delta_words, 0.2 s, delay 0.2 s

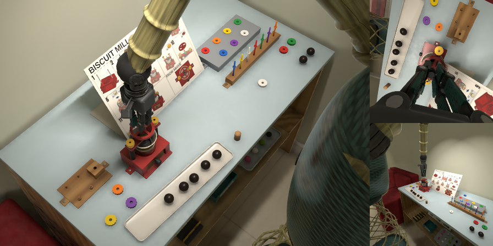R -128 1044 722, -1 100 0, -80 -1 60, 15. Base. Camera 2062, 0 83 56, 100 0 0

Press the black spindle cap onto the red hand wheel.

R left 3 down 14 away 9 cw 3 close 15 B500500500
